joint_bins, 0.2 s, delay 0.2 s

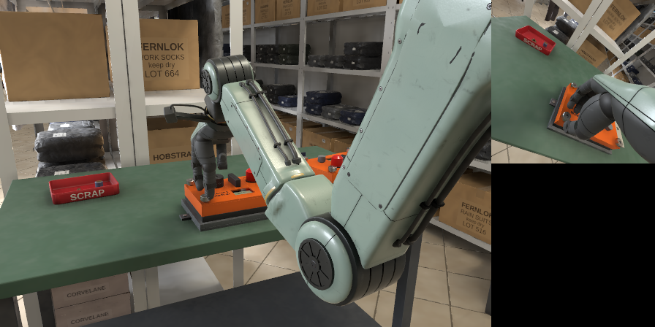R joints -11 17 112 -9 -92 12, 643 93 91, 0 0 -100, 100 -7 1, 28, tips 19 33 149, 31 80 149, 8 80 150, -13 49 78. Torso joints 661. Base. Camera -111 281 367, 90 -33 -28, -34 -94 0

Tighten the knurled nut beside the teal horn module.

159 135 119 174 122 69 63 128 128 128 128 127 129 128 128 128 128 128 128 128 128 128 128
